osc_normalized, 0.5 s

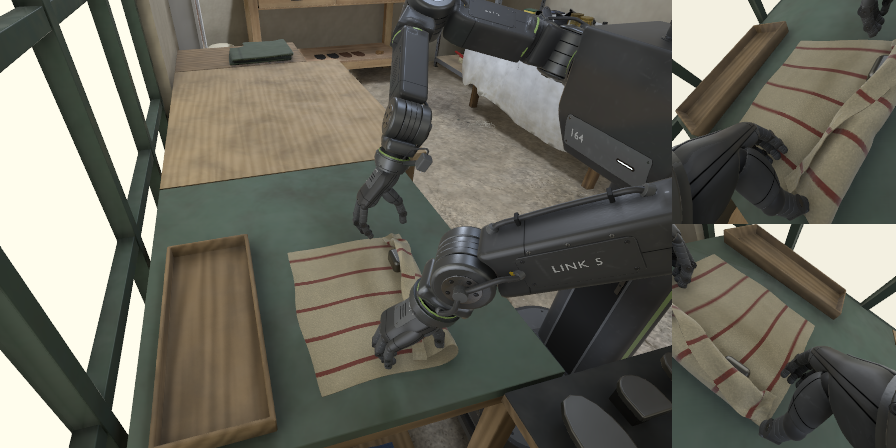R 509 -52 46, -33 14 -93, 94 -4 -34, 56, tips 12 5 104, 17 73 105, 3 73 105, -11 74 102, -23 72 93. L 552 198 24, -36 2 -93, -86 38 34, 56, tips 13 -5 104, 18 -73 105, 3 -73 105, -11 -73 103, -23 -75 91. Base. Camera 751 518 527, -19 -77 -61, -97 25 0

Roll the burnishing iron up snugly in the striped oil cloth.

[-0.037, 0.063, 0.146, 0.018, -0.126, 0.045, -0.38, 0.000, 0.000, 0.000, 0.000, 0.000, 0.000, 0.000, 0.000, 0.000, 0.000, 0.000, 0.000, 0.000, 0.000, 0.000, -0.046, -0.033, 0.205, -0.037, -0.095, 0.054, -0.38, 0.000, 0.000, 0.000, 0.000, 0.000, 0.000, 0.000, 0.000, 0.000, 0.000, 0.000, 0.000, 0.000, 0.000, 0.000, 0.000, 0.000, 0.000]
